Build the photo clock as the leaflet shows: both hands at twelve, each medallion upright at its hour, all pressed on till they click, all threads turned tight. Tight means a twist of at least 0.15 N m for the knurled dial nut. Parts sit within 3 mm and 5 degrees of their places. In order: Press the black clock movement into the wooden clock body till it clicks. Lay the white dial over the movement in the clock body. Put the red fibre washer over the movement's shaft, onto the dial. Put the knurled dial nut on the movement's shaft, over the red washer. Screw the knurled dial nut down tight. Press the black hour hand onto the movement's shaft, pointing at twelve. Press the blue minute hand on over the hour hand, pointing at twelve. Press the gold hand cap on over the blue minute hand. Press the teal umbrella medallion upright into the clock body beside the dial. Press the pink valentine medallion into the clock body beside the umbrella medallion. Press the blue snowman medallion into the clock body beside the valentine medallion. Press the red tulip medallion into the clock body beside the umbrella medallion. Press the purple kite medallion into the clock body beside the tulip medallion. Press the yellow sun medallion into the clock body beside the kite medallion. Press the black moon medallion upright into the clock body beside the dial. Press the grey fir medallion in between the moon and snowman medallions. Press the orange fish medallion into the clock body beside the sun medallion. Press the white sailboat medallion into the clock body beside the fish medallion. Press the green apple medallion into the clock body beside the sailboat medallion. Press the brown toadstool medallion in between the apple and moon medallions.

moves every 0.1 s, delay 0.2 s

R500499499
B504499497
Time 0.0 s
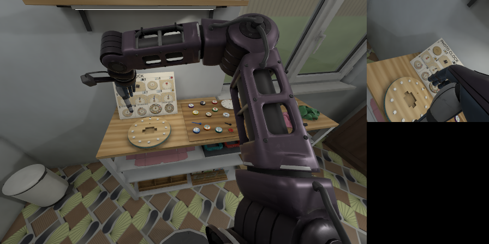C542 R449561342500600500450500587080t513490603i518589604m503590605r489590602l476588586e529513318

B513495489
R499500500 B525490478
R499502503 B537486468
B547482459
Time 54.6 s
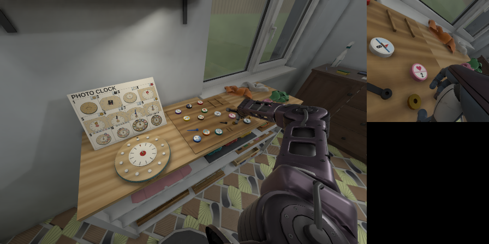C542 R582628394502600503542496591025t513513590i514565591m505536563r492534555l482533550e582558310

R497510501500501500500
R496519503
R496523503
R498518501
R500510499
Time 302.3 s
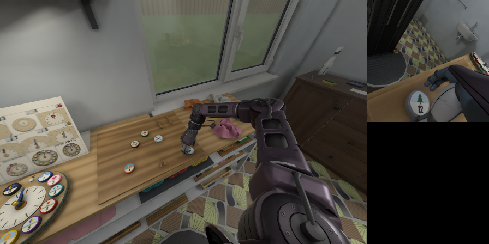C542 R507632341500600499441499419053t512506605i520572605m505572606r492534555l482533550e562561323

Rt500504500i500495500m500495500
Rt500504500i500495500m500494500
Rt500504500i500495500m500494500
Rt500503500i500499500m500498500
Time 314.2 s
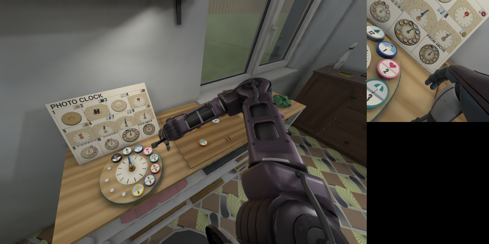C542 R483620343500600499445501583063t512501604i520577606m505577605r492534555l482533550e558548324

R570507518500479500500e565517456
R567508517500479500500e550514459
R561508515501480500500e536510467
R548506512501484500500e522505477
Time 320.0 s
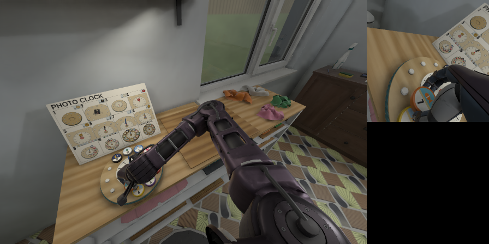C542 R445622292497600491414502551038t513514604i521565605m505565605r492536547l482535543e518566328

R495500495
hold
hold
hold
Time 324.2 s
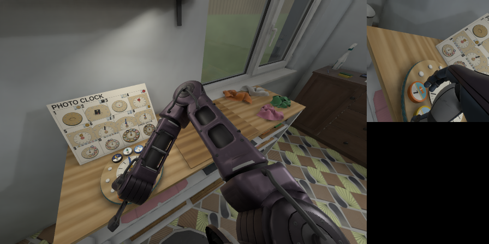C542 R450620290500600500416500554059t512503605i520575606m506575605r492534555l482533550e508547326

R532494564500520500500e557488507
R534497565501521500500i500501500e556492504
R536501564501521500500e554497501
R538505563501521500500e550502498
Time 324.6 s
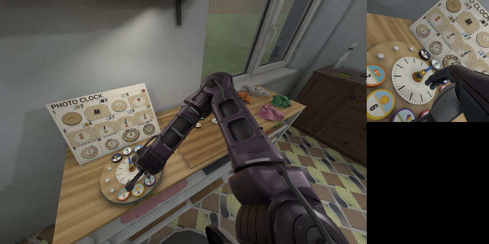C542 R462617313500600499432500574063t512501604i520577606m506577605r492534555l482533550e529543329

R541505561500522500500e549512495
R543504560500522499500e546515493
R546503558501522499500e543511491
R547502557501522499500e539510490
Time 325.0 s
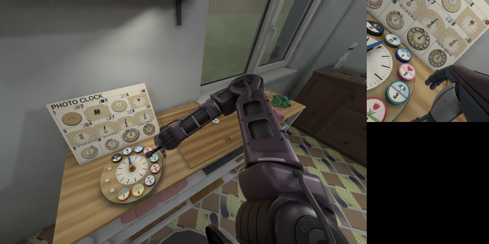C542 R477619337499600499456501590063t512501604i520577606m506577605r492534555l482533550e548545327

R549502554501522500500
R551502552501522500500
R554503551501522500500
R556503549500521499500
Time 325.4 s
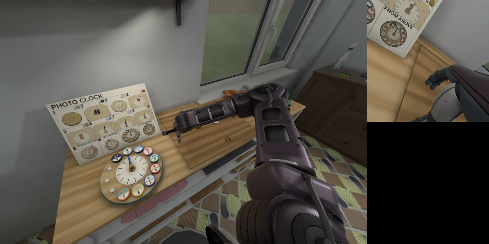C542 R496620360499600499484500599063t512501604i520577606m506577605r492534555l482533550e562549323

R558503547500521499500e514502493
R559504545501522499500e510503495
R559504542501522500500e507502496
R561505540501521500500
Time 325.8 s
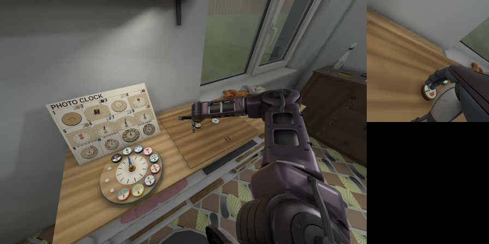C542 R519622378500600499513501599063t512501604i520577606m506577605r492534555l482533550e568551320

R560505537501520499500
R558505534501519499500
R545503526501515499500
R531502517501510499500
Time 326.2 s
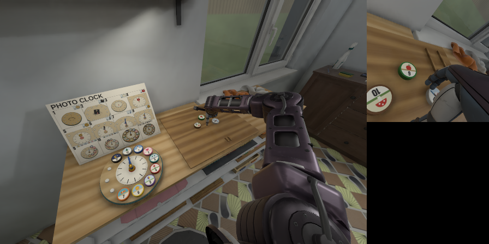C542 R542624394499600499540501592063t512501604i520577606m506577605r492534555l482533550e568553320

R514500508501505499500
hold
R500499500
hold
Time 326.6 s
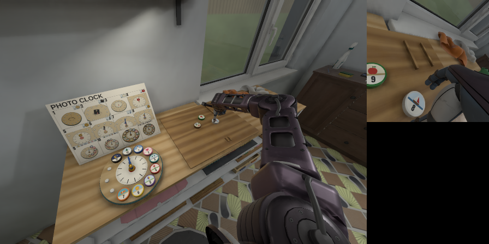C542 R551625398500600500548500588063t512501604i520577606m506577605r492534555l482533550e567555321

hold
R499509500t500505500i500497500m500495500
R500518501e490507506
R500522501t500505500i500497500m500495500
R499517501t500505500i500497500m500495500
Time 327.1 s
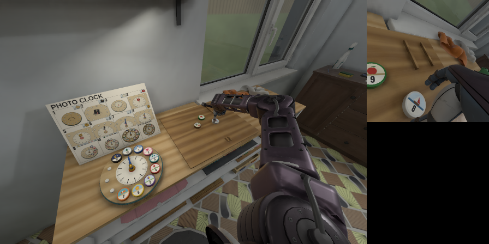C542 R551628399500600500548500588057t512504604i520575606m506573605r492534555l482533550e565556322

R499510499t500505500i500497500m500495500
Rt500505500i500496500m500495500
Rt500504500i500496500m500495500
R500499499500501500500t500504500i500496500m500495500
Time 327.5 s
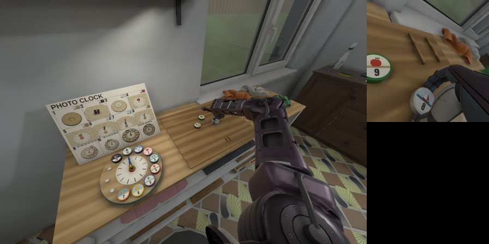C542 R551633399500600500548500588047t513510604i520571606m506568605r492534555l482533550e563559322

Rt500499500i500496500m500499500
Ri500495500
Ri500495500
Ri500495500
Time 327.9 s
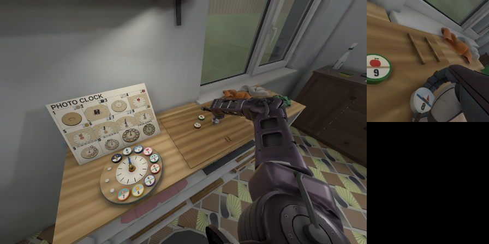C542 R551633399500600500549500587044t513510605i520566606m506566606r492534555l482533550e563559322

Rt500501500i500499500m500499500
R500498499t501510499i500497499m500495499r500500499l500500499
R500491499t501518498i499493499m499492498r500500497l500500498
R500482499t501523496i499489498m499490497
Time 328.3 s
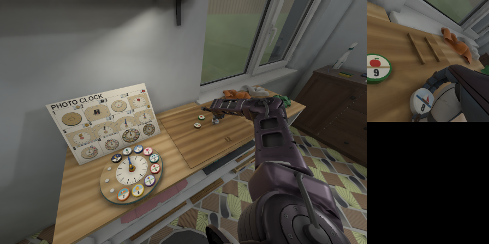C542 R551633399500600500549500587042t513510604i520564606m506565605r492534555l482533550e563559322

R499474498t501521496l500500498
R499472498t501522496i499488498m500488497r500500498l501500498
R500480499r500500498
R499491499r500500498l500500498
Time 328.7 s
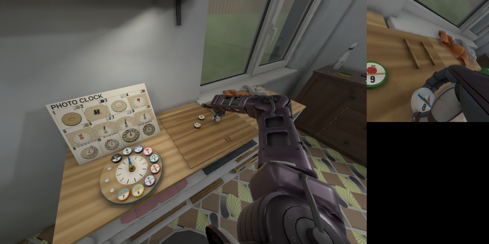C542 R551625399500600500549500587038t513512604i520563605m505564605r492534552l482533547e566555321

hold
Rr499500498l500500498
R500499499
R495498494500498500500r500500498l500501498
R485498487500496500500
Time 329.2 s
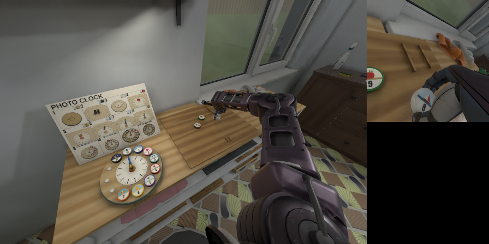C542 R551623399500600500549500587038t512512605i520562605m505563605r492534550l482533545e567554321

R472497476500493500500
R459496464500491500500r500501499l500501499e510491493
R450494456500488501500
R446495453500487500500
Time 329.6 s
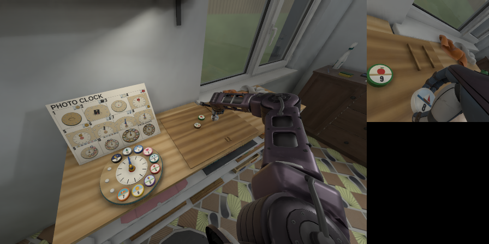C542 R544622393500600500543500590038t512512605i520562605m505563605r492534548l482534544e570552319

R444495452500487500500
R445496452499487500500r499501499e491496505
R444497452499486500500e485494508
R444498451499486500500e479495511
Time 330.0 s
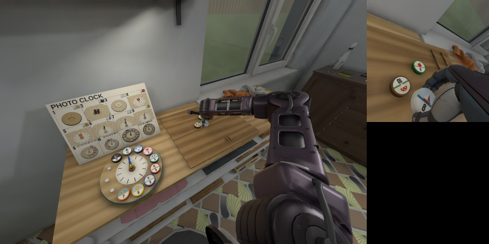C542 R523620376500600501528499596038t512512605i520562605m505563605r492535548l482535543e570550319

R444498452499487500500e476497512
R444498451499487501500e468496514
R445497452500486500500e463496514
R444495452500486500500e453486514
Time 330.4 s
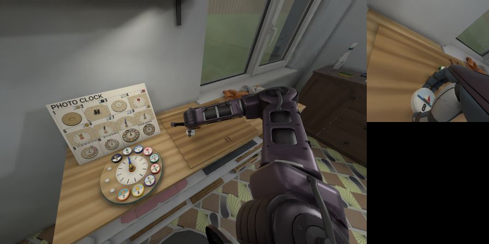C542 R502619357500600500510500600038t512512605i520562605m505563605r491535547l482535543e560549324

R444496451499486500500e442479511
R444493452499487500500e436471507
R445493452499487500500e431470500
R446494453500487500500e434480496
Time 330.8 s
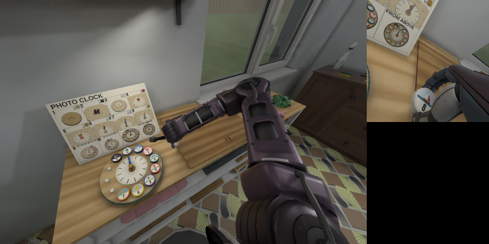C542 R481618338500600500491500600038t512512605i520562605m505563605r491535547l482535543e538541328

R446497452500487500500e438494493
R446499452500487500500e443504491
R445502452499486501500e443507486
R445506452499486501500e444508482
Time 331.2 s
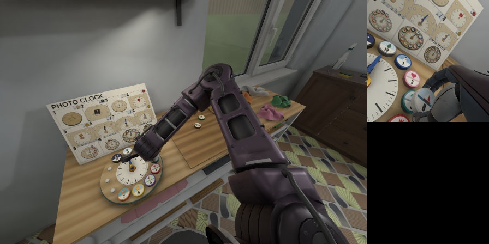C542 R460616320501600500474500597038t512512605i520562605m505563605r491535547l482535543e513538326

R447508453500487501500e445512478
R449510454500488500500e449514476
R456510461500489500500e460517479
R468508472500492500500e475520486
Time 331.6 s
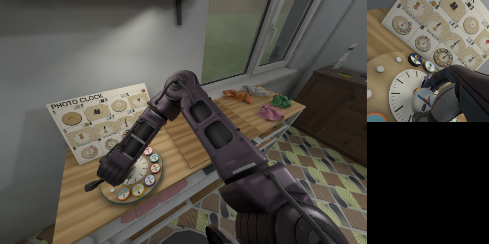C542 R439619302500600500457500590038t512512605i520562605m505563605r491535547l482535543e492542318

R481505483500495501500e488518494
R492502492e495511498
hold
hold
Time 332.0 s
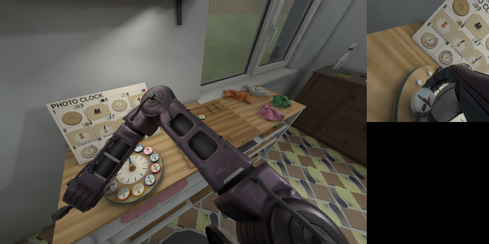C542 R428621292500600500449500586038t512512605i520562605m505563605r491535547l482535543e484548314

hold
hold
hold
R501499500
R501499501
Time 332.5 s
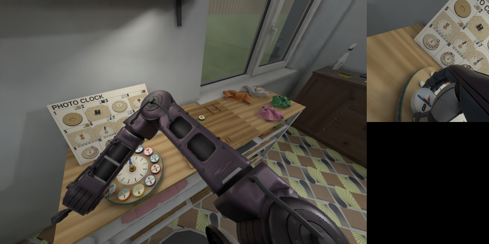C542 R427623292500600500448500586038t512512605i520562605m505563605r491535547l482535543e484549314

hold
hold
hold
R501509498e502512502
R502517498e500519501
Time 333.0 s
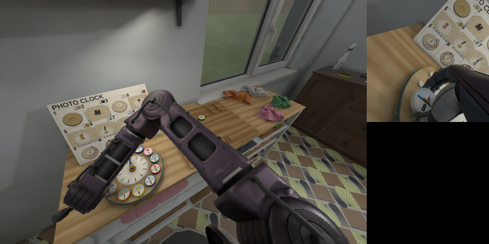C542 R428622293500600500448500586038t512512605i520562605m505563605r491535547l482535543e485549314

R502519499e501521502
R501513500
hold
hold
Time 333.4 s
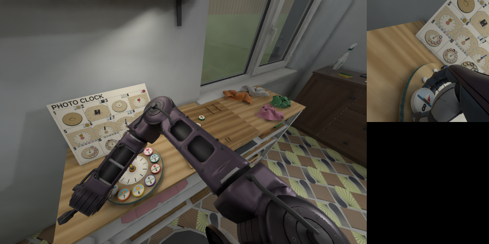C542 R428628292500600500448500586038t512512605i520562605m505563605r491535547l482535543e485555315

R500500498
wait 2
Rt501511499i499495499m501495499
R500501498t501500500i500499500m500499500
Rt500498500i500502500m500502500
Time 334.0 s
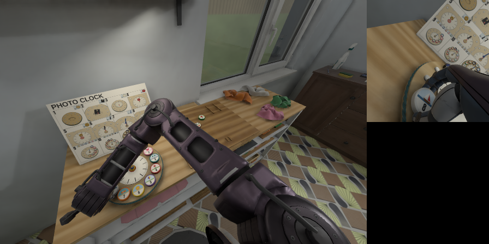C542 R428628292500600500448500586038t512512605i520562605m505563605r491535547l482535543e485555314

R500499499t500496500i500504500m499504500
R500491499t500494500i500509500m500507500r500500501l500500501
R501484498t500496500i500509500m500506500r500499505l501498502e499484499
R505486493t500499500i500505500r500499504l500498504e497480497
